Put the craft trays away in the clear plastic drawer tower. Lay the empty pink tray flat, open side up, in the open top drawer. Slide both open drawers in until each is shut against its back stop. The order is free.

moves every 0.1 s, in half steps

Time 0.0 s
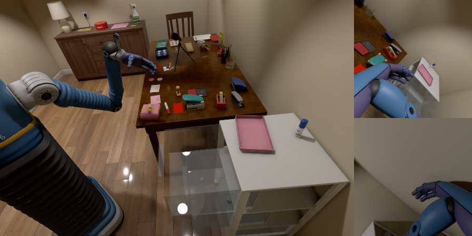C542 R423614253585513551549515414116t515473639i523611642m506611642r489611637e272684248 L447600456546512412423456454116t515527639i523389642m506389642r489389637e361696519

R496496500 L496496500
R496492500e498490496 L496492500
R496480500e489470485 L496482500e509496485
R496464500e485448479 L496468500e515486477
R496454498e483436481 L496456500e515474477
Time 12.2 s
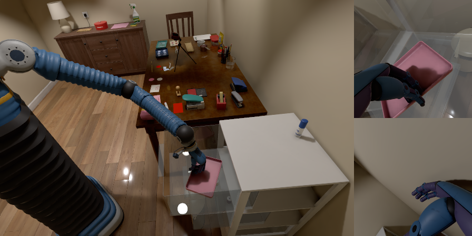C542 R423577253585513551549515414116t515473639i523611642m506611642r489611637e262632239 L499717385472596503412473539005t515468644i524448643m507448642r489449637e411645485

Lt500507500i500493499m500493500r500493500
Lt500507500r500494500
Li500496501m499496501r500496500
L498484500r500498500
L496462500500500496500t500503500i500497500m499497500r500496500
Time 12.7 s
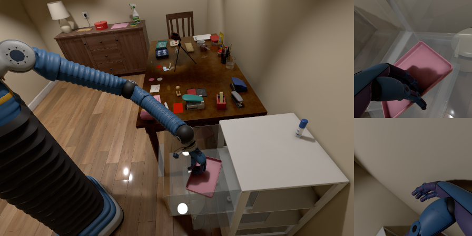C542 R423577253585514551549515414116t515473639i523611642m506611642r489611637e262632239 L498717385471596503412473539019t515475644i523441642m506441642r489441637e411645485

L496440500498500492500t500503500i500497500
L496426502495498490500m500498500
L496414502495496486500e506472534
L494402502495494478500
L492392500495494474500
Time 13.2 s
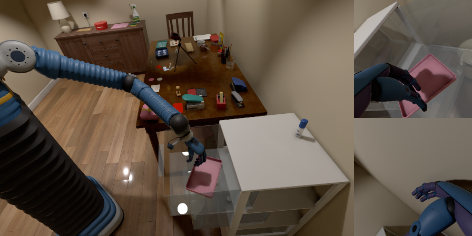C542 R423577253585513551549515414116t515473639i523611642m506611642r489611637e262633238 L499697385484599498408485537025t515478644i523439642m506439642r489438637e412638495

L490386501492492472500
L490388501492492472500
L492388500492492470500
L484390501494490470500
L466398496494488470500
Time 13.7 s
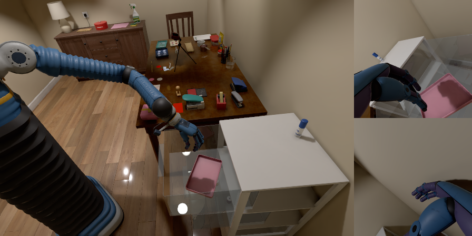C542 R423577253585513551549515414116t515473639i523611642m506611642r489611637e262633238 L498668385511599492405513530025t515478644i523439642m506439642r489438637e410631505

L443416489494488470500
L417448483497486474500
L397474476499484478500
L388490472501484482500e471552482
L386498472501486484500e471554476
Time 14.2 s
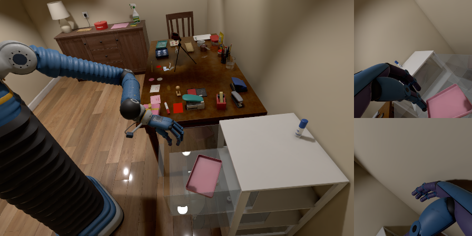C542 R422577253585513551549515414116t515473639i523611642m506611642r489611637e262632238 L477655380535593491408536517025t515478644i523439642m506439642r489438637e403639506

L388500472501486484500e470558468
L386504474501484484500e468564460
L386504474501484484500e467568452
L398520474501486486500e461566452
L421552478501486486500e456562462
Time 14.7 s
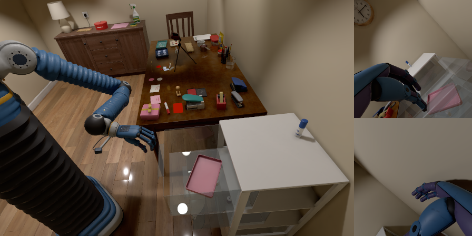C542 R423577253585513551549515414116t515473639i523611642m506611642r489611637e262633239 L450657374549587497413549505025t515478644i523439642m506439642r489438637e394655497

L447580487501488488500e451550477
L474600493501490490500e453540489
L490594497502492492500e462530494
L496580498502494494500e472522494
L496554500
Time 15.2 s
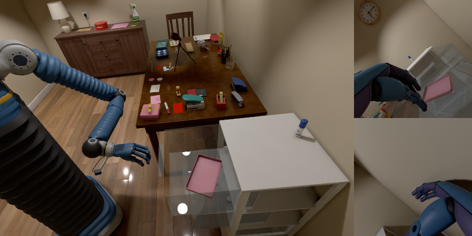C542 R423577253585514551549515414116t515473639i523611642m506611642r489611637e262632239 L443680373557582502418557497025t515478644i523439642m506439642r489438637e383664494

L498522500
hold
L498496500
hold
L504496500
L518496501
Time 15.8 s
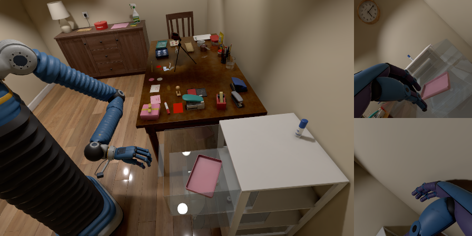C542 R423577253585513551549515414116t515473639i523611642m506611642r489611637e262632239 L444683373557582502418557497025t515478644i523439642m506439642r489438637e382665494

L530498502
L534498502
L536496502498498498500
L542496504e518490495
L556496503e526486497
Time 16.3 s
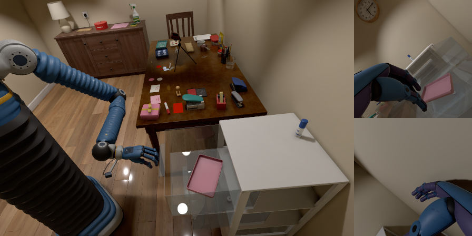C542 R422577253585513551549515414116t515473639i523611642m506611642r489611637e262632239 L453683373558582502418558496024t515478644i523439642m506441641r489438637e385663494

L576496504m500497501e530484494
L588496505500500498500e532484492
L595496507m500495501e534482490
L599496507500500498500e533482488
L599496507500500498500m500495502e533482484
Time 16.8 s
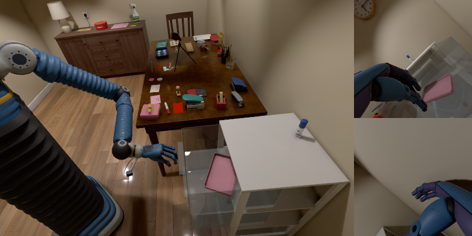C542 R423577253585514551549515414116t515473639i523611642m506611642r489611637e262633239 L474683374559581503419559496024t515478644i523439642m506441641r489438637e393658492

L596494505500502496500m501495502
L596494505
L597496507500500498500
L597494507500500498500m500496501e533486472
L594494505500500496500e535486472
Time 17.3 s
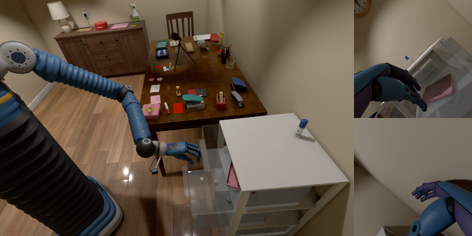C542 R423577253585514551549515414116t515473639i523611642m506611642r489611637e262632239 L504683375560580503420560497025t515478644i523439642m506439642r489438637e401654486

L588494505m500496501e530488470
L574496504e524492471
L556494503
L540494502m500497501
L528494502
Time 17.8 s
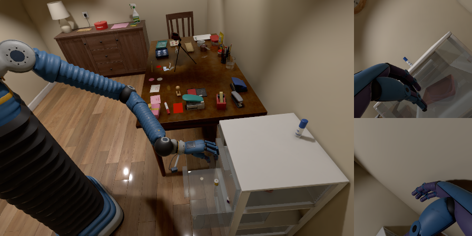C542 R423577254585514551549515414116t515473639i523611642m506611642r489611637e262632239 L523683376561579503421561496025t515478644i523439642m506438642r489438637e407652481

L522494503500500498500
L520494501m500498501
L514496499
L508498502
Lm500492503
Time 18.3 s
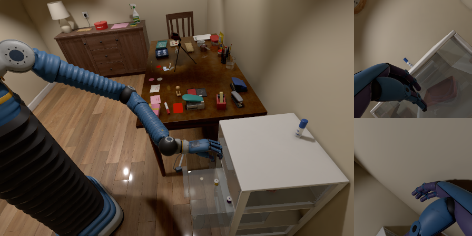C542 R422576253585513551549515414116t515473639i523611642m506611642r489611637e262632239 L527683376562578503422562496022t515478644i523439642m506444640r489438637e408651479

Lm500490503
Lm500489504
L494506498m500488504
L470516494m501487504
L443526485500502504500m501489503e482516505
L417532479500502504500m501500500e474522507
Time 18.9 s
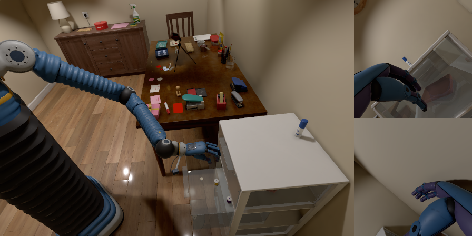C542 R423577254585514551549515414116t515473639i523611642m506611642r489611637e262632239 L521686375562579503422562497028t515478644i523439642m506431644r489438637e406653480

L403534477500500504500m500506498e466528504
L399538476m500507498e462534500
L401538477500500502500e462534498
L401542477500500504500e460534496
L403540477e460532494
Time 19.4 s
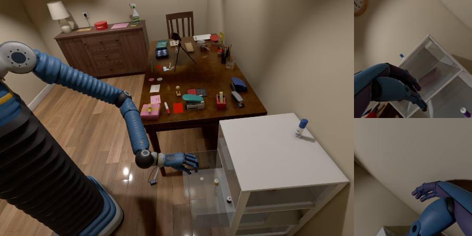C542 R422577253585513551549515414116t515473639i523611642m506611642r489611637e262633239 L495697369560580502420560497025t515478644i523439642m506438642r489438637e396661482

L400538475500500502500e460532492
L402540475500500502500e457534490
L407546477500500504500e457534488
L421560482e459534486
L445580487e463530482
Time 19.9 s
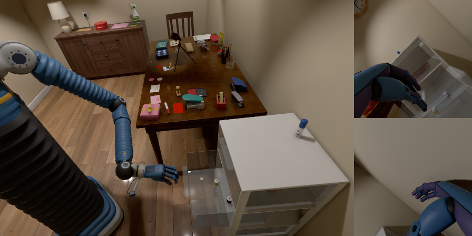C542 R422576253585513551549515414116t515473639i523611642m506611642r489611637e262632239 L470711363558582502419558497025t515478644i523439642m506438642r489438637e384670480

L467594492e469528478
L486598497e475522475
L502592502e484518473
L520566501e497510474
L530538502
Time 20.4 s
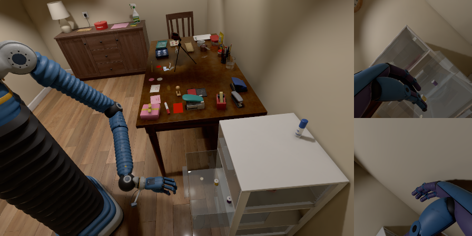C542 R423577253585514551549515414116t515473639i523611642m506611642r489611637e262632239 L468735362558582503418558497025t515478644i523439642m506438642r489438637e379675474

L534514502
L536500502
L540494502
L554496503
L574496504500500498500e535488476
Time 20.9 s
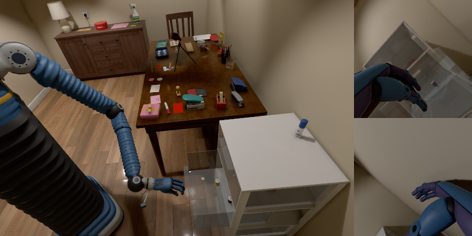C542 R423576253585513551549515414116t515473639i523611642m506611642r489611637e262632239 L480737363558582502418558497024t515478644i523439642m506441641r489438637e383674471

L591496507500500496500e540484470
L597496507m500497501e540484466
L597494507500500498500m499496501e540484464
L597494507500500496500e540484460
L592494505m500495501e540484458
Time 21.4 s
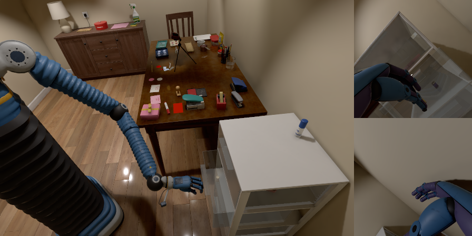C542 R423577253585514551549515414116t515473639i523611642m506611642r489611637e262632239 L505738364560580503420560497024t515478644i523439642m506441641r489438637e393670462

L586494505500500498500m500495502e538482456
L574494504500500498500m500494502
L554494503
L536496502500500498500
L526496503
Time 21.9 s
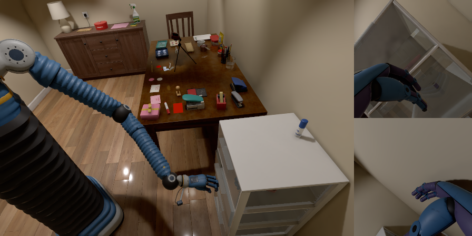C542 R423577254585514551549515414116t515473639i523611642m506611642r489611637e262632239 L522738365561579503421561497025t515478644i523439642m506438642r489438637e400666454

L522494501
L518494501
L514494499m501498501
Lm501495502
Lm501492503
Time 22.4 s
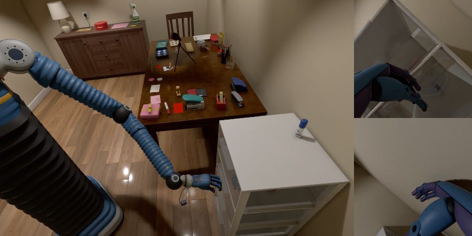C542 R422576254585513551549515414116t515473639i523611642m506611642r489611637e262632239 L527737365562578503422562496022t515478644i523439642m506444640r489438637e401665451

Lm501490504
Lm501489504
L494498500m501488504
L472498498m501487504
L444494497t500503500i500498500m501486503r500497500
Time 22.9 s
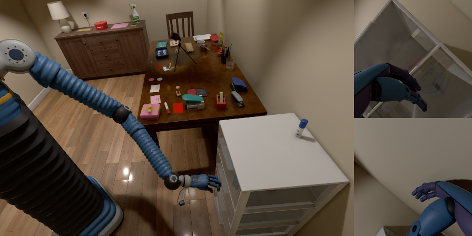C542 R423577253585514551549515414116t515473639i523611642m506611642r489611637e262632239 L523737365562578503422562496028t515478644i523439642m507432644r489438637e400666453

L416488495t500506500i500494500m500493500r500494500e470514544
L401482493t500509500i500491500m499497498r500491500e467514550
L397476494t500511500i500489500m499497498r500490500e464516546
L400474496t500511499i500489500m500494499r500489500e464514542
L404476495t500511499i500489500m500491500r500489500e466512536
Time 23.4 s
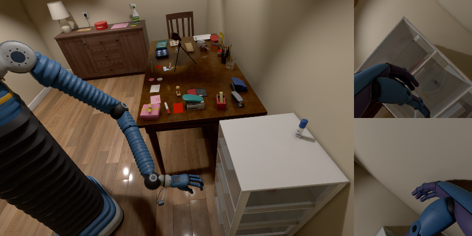C542 R423576254585513551549515414116t515473639i523611642m506611642r489611637e262632238 L501733364562579503422562497051t514491644i523426642m506425643r489425637e392670466

L414478495t501511498i500489500m500490500r500489500
L432482496t501511498i500489500m500490500r500489500
L456486496t500511498i500489500m500490500r500489500
L478492499t500511501i500490499m500489499r500490500
Lt500511500i500490500m500489500r500490500
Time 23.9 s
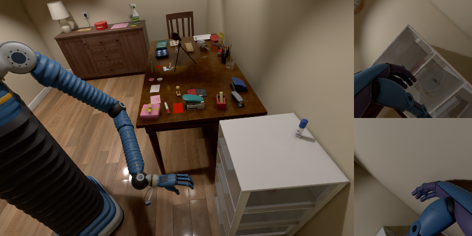C542 R423576253585513551549515414116t515473639i523611642m506611642r489611637e262632239 L485730363562579503421562497088t515509643i523407642m506407642r489406638e386672472

Lt500511499i500489500m500489500r501490500
Lt500512497i500489500m500489500r501489500
Lt500511497i500489500m500489500r500489500
Lt500509497i500492500m500491500r500491500
hold
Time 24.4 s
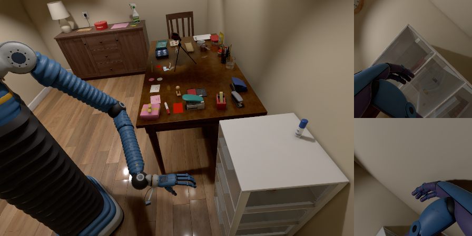C542 R423577253585513551549515414116t515473639i523611642m506611642r489611637e262632239 L486730363562579503421562497116t515525640i523391642m506391643r490390638e386672472

hold
hold
hold
hold
hold
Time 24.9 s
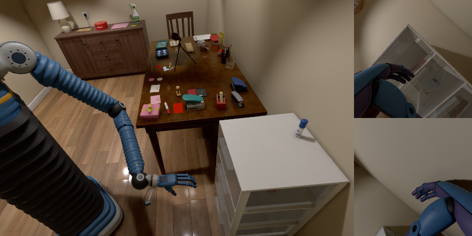C542 R423577253585514551549515414116t515473639i523611642m506611642r489611637e262632239 L486730363562579503421562497116t515527639i523389642m506389643r490388638e386672472

hold
hold
hold
hold
hold
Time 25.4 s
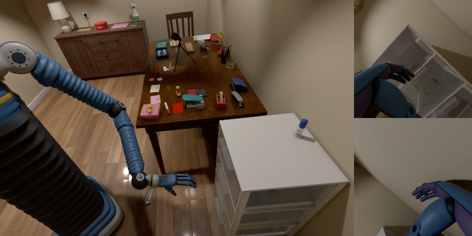C542 R423577253585514551549515414116t515473639i523611642m506611642r489611637e262632239 L485730363562579503421562497116t515527639i523389642m506389643r490388638e386672472

done
